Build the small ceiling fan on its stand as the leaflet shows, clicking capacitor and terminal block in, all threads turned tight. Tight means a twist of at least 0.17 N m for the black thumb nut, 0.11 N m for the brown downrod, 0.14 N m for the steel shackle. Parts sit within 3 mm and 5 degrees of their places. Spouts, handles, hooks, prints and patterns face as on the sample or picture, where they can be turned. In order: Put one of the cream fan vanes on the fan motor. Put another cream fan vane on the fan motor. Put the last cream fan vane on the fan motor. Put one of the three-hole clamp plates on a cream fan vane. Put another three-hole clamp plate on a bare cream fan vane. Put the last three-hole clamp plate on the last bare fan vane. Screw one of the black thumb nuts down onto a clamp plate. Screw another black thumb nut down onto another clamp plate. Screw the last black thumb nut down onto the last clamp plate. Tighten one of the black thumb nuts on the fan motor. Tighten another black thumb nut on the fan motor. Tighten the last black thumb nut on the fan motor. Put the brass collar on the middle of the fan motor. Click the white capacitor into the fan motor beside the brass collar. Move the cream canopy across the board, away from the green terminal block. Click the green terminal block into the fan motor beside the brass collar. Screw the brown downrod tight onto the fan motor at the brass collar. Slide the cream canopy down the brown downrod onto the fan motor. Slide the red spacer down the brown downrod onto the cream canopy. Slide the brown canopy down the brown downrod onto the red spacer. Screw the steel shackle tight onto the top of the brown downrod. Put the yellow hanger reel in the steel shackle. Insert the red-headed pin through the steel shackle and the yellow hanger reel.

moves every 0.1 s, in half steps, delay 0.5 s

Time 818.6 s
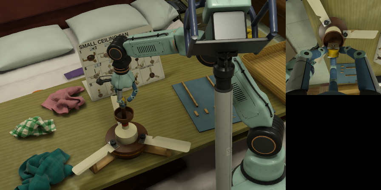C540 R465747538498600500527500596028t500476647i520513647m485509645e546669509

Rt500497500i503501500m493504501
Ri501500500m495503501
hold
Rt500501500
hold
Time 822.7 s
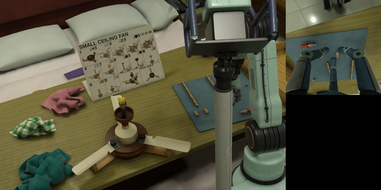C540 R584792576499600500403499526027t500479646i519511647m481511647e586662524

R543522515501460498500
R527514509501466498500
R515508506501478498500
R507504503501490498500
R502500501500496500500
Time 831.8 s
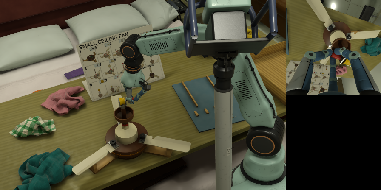C540 R473748539492600499402492482010t500489644i511505646m486506646e555664508

hold
hold
Ri484496491
R497500501m516497492
hold
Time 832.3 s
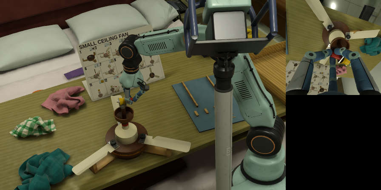C540 R472748538492600499402492482010t500488645i511505646m486506646e554664508

R498500499i484497492
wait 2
Rt500503499i488497494m511497495
Rt500501499i496499498m504499498
Rt500499500i501501500m499501500
Rt500497500i503502500m498502500
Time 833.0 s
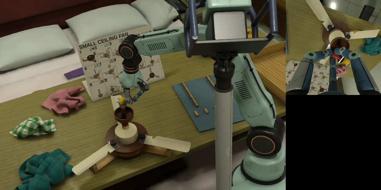C540 R472748538492600499402492482010t500488645i511504646m486506646e554664508

Rt500496500i503503500m497503500
hold
Ri503502500
Rt500498501i503503500m500501500
Rt500497501
Rm501501501
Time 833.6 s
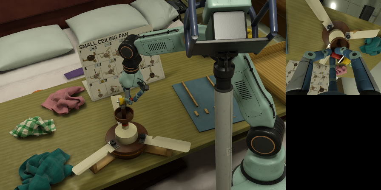C540 R472748538492600499402492482016t500485645i514506646m483507646e554664508

Rt500498501m500501501
hold
Rm500501500
R500498500t500493500i505504500m495504500
R500482500t500481500i516510500m485509500
R503462499t500478500i519512501m481511500
R522454487
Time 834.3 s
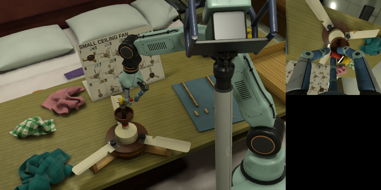C540 R472748538492600499402492482024t500480647i517509646m482510647e554664508

R546454476
R576470462
R596488450
R598494449
R590496454
R574498461
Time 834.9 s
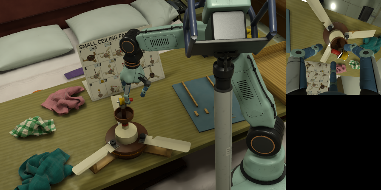C540 R477739536492600499402492482068t500458647i536521647m464521647e561661505

R560498468
R543498479
R529500486
R516500493
R505500498
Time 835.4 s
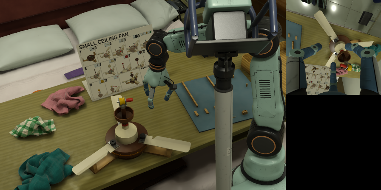C540 R501737524491600499402492482070t500457647i537522647m463521647e584653496

hold
hold
hold
hold
hold
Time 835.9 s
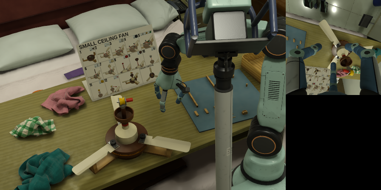C540 R508737520492600499402492482070t500457647i537522647m463521647e592652493

hold
hold
hold
hold
hold
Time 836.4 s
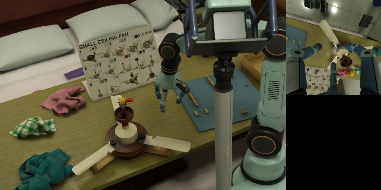C540 R508737520492600499402492482070t500457647i537522647m463521647e591652494

hold
hold
hold
hold
hold
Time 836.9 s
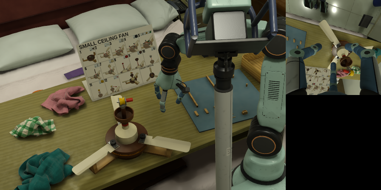C540 R508737520492600499402492482070t500457647i537522647m463521647e591652494

done
